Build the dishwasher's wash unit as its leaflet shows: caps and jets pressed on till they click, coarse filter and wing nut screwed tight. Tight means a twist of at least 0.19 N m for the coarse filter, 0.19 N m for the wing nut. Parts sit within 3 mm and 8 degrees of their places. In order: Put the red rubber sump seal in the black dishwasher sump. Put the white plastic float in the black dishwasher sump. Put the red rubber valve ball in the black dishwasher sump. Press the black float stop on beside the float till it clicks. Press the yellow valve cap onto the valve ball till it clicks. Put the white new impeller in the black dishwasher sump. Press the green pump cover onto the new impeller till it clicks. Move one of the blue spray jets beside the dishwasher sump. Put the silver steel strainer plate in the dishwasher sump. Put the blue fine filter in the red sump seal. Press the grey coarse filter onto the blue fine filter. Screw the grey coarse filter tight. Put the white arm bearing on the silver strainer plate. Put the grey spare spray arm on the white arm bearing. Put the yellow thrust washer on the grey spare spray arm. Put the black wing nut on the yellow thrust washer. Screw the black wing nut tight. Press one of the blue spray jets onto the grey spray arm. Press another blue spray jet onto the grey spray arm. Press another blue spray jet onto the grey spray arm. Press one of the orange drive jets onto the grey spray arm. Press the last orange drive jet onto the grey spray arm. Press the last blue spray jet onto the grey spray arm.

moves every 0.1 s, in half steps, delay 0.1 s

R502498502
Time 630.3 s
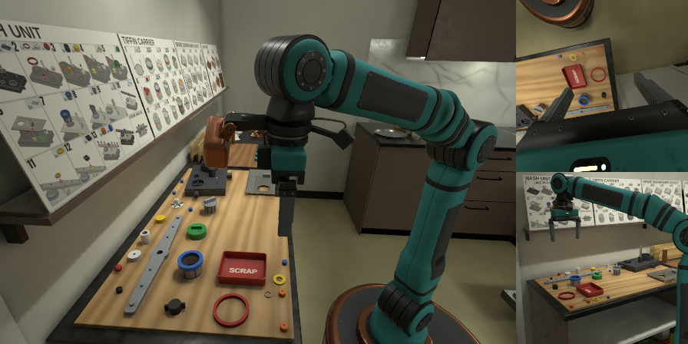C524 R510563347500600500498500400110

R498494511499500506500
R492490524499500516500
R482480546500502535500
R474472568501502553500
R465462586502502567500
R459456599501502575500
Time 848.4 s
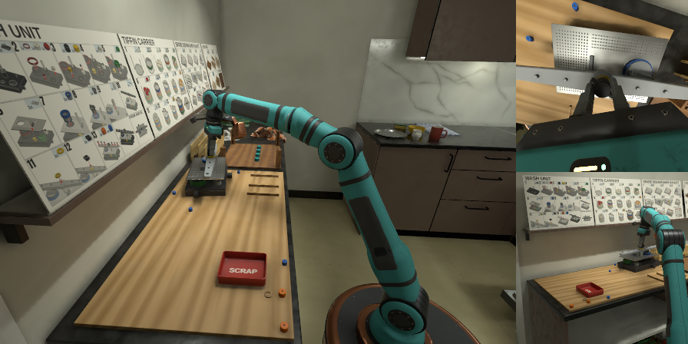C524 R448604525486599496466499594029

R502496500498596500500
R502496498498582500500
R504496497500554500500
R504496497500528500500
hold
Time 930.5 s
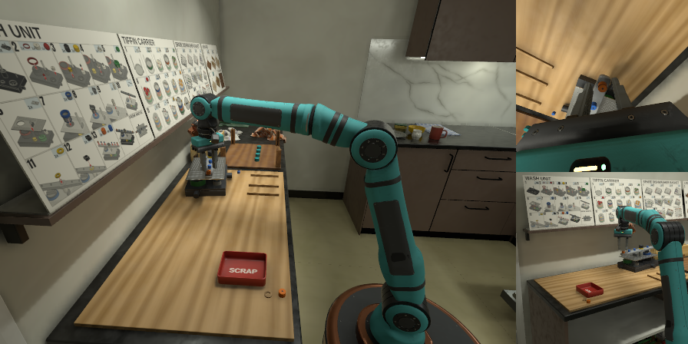C524 R456602477500600499426500432035

R569530386497430496500
R573534377497426496500
R575536373497422496500
R576534372497422496500
R576534372499422496500
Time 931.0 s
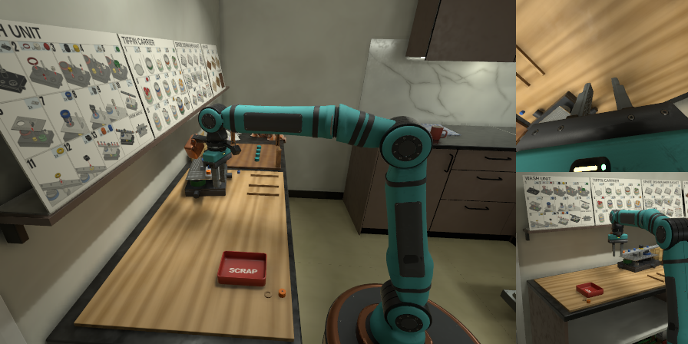C524 R469607455504600499466500406035

R579532374499422494500
R579532374499422494500
R579532374499422494500
R577534374499422496500
R577532376501422496500
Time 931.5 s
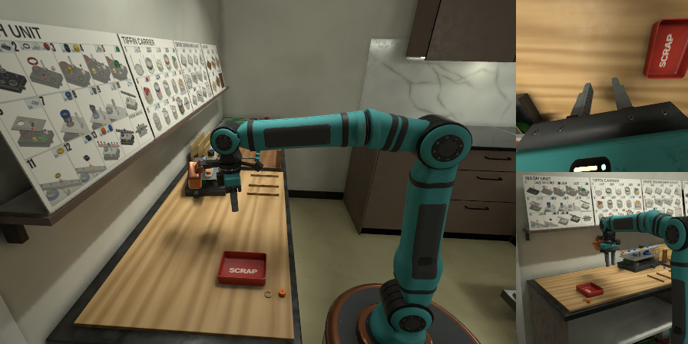C524 R484615429507600502521500402035

R577532376501422496500
R577532376501422496500
R577532374501422496500
R577530374501422496500
R575530375502422498500
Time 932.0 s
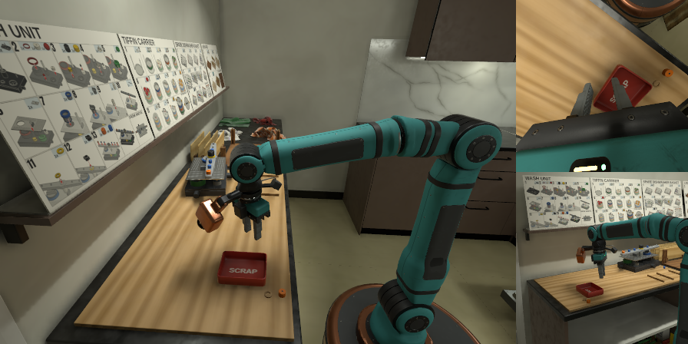C524 R499622403508599508569500428035

R575528377504422497500
R574530379504424497500
R562530395502434498500
R550530416502446498500
R535526445500466498500
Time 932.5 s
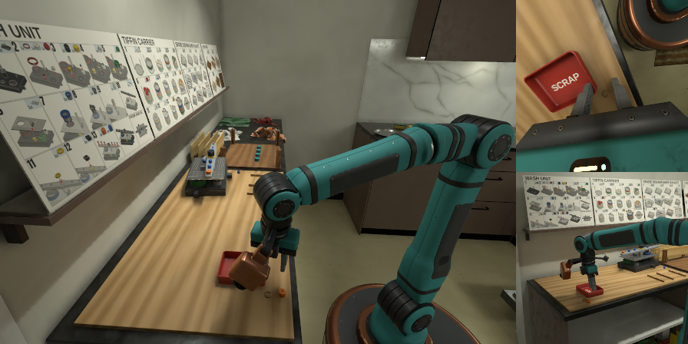C524 R512628381504599514595500470035

R521518468500480500500
R510512486
hold
R502502498
hold
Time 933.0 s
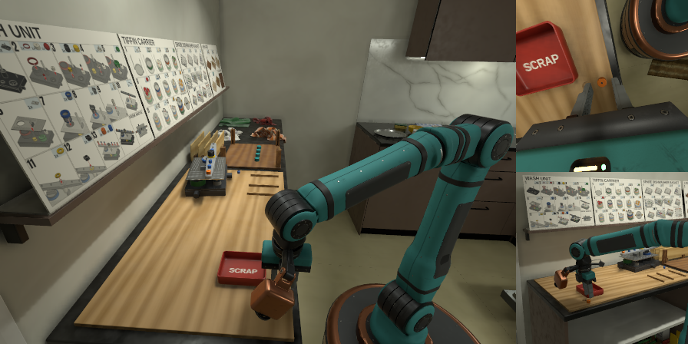C524 R517633371502599516600500490035

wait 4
R503498504
hold
R501498504
hold
hold
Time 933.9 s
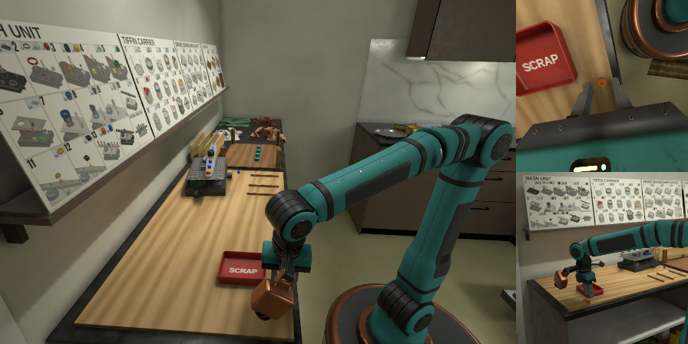C524 R517633371502599515599500490035

hold
hold
R502508500
R500518500498498500500
R500526498
R500530500
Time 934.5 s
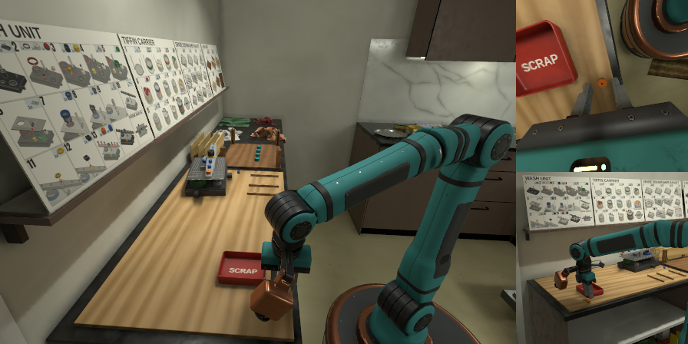C524 R517634372502599515599500490035

R502526500500500500500
R502520500
R500512500
R500508502
hold
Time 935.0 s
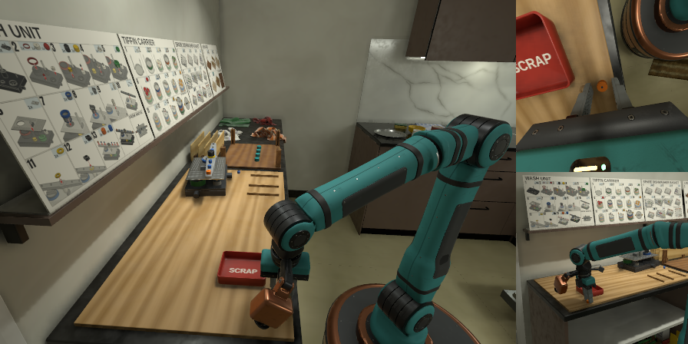C524 R517639371502599515600500491035

R502500502
hold
R502498500500500500474
hold
hold
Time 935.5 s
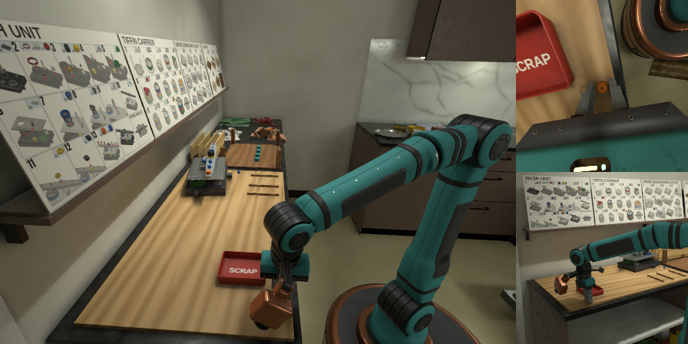C524 R517640371502599515600500491018

hold
R502492502
R502480502
R502464502
R502446502
R502438500
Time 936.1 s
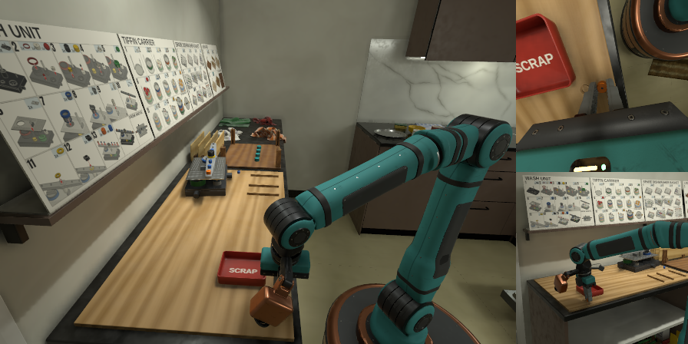C524 R517637371502599515600500491018

R502440500
R502456500
R502474502
R500488502
hold
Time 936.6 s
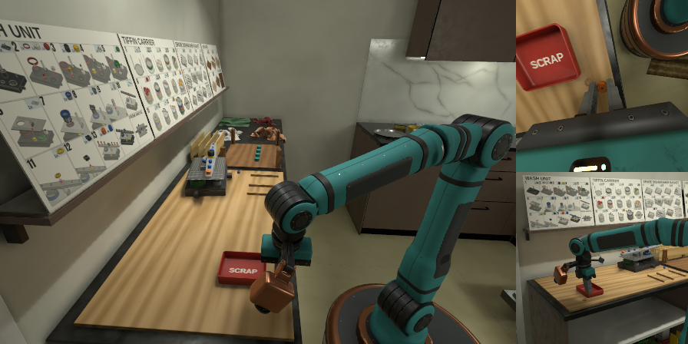C524 R517628371502599515600500491018

hold
hold
R495492519
R487484541500498500500
R477474573500494500500
R467468599500492502500
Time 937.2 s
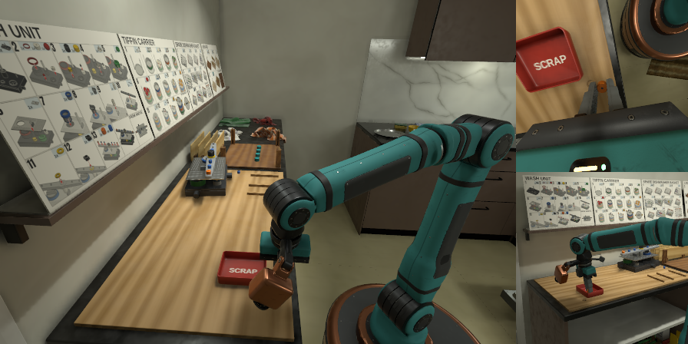C524 R516627373502599515600500491018

R461464619500492502500
R456462628500492502500
R453460633502490500500
R451460635502490500500
R452462637502490500500
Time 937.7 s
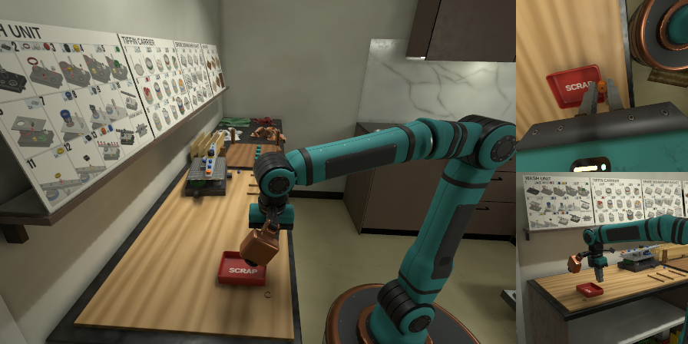C524 R508620396500599514600500497018

R454464636502490502500
R454464638502490502500
R454466636502490502500
R452466639502490500500
R452468639502490500500
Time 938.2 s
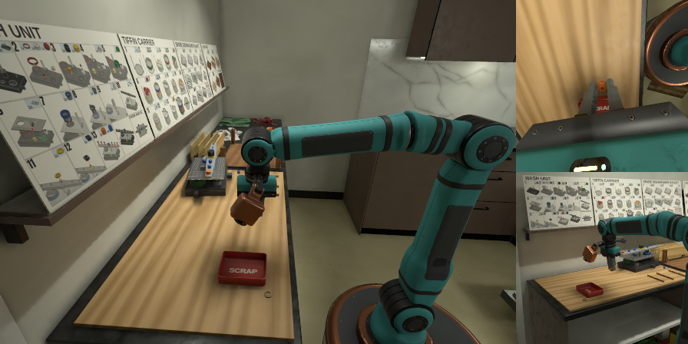C524 R498613423499599514600500504018

R452470639502492500500
R454472636502492502500
R454474636502490502500
R454474638502490502500
R452476639502490500500
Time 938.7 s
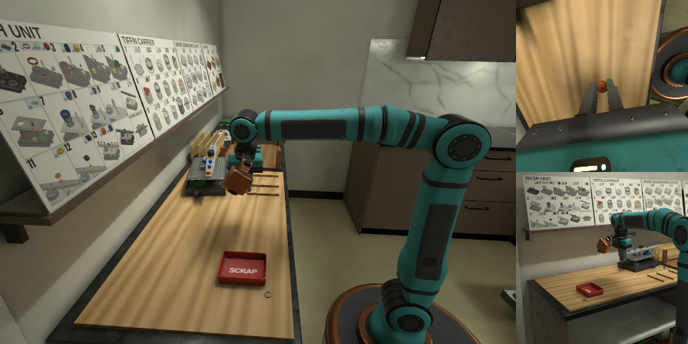C524 R489607451498599514599500510018

R452476639502490500500
R454478638502490500500
R454478638502490500500
R454480638502490502500
R454482638502490502500
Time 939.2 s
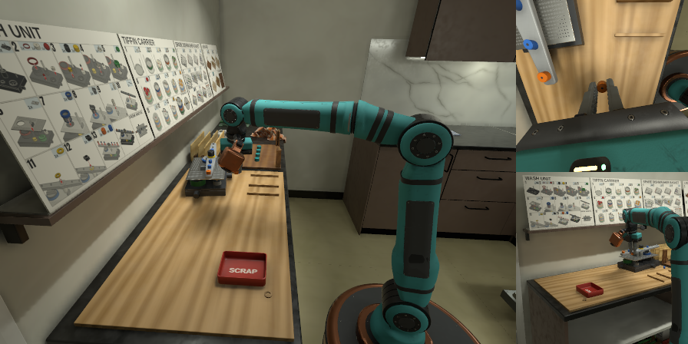C524 R479603479498599513598500518018

R454484638502492502500
R456484638502492500500
R456486638502490500500
R456486638502490500500
R456488638502490500500
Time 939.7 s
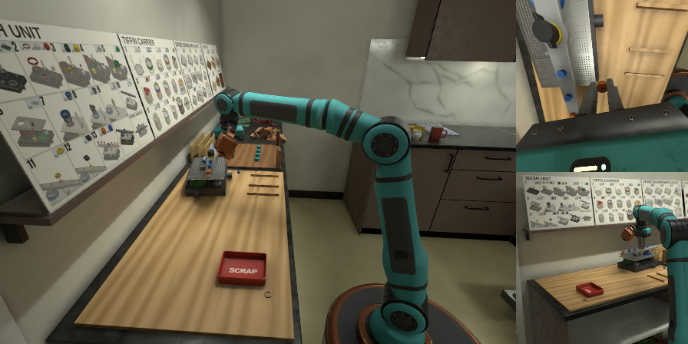C524 R470600508496599513597500524018

R456490636502490500500
R452494637502490502500
R449498635502490502500
R445504634502490502500
R443510632502490500500
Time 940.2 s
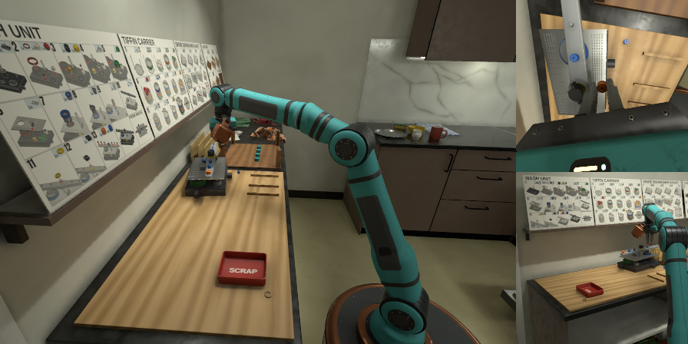C524 R460598536495599513595500531018

R442514630502490500500
R444516626502492500500
R451514609502492500500
R459512589
R472508560502496502500
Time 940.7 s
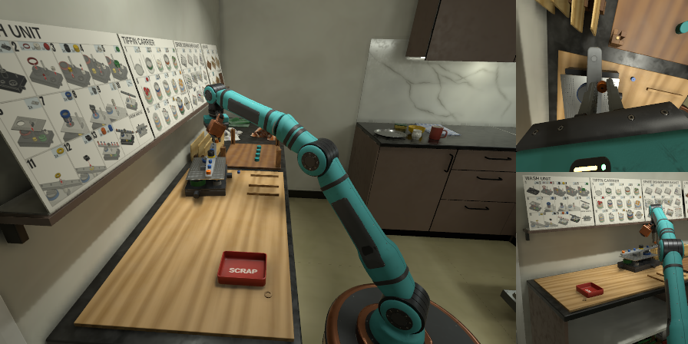C524 R449601563495599513593500537018

R482504536
R493500518
R497498507500498500500
R500498502
hold
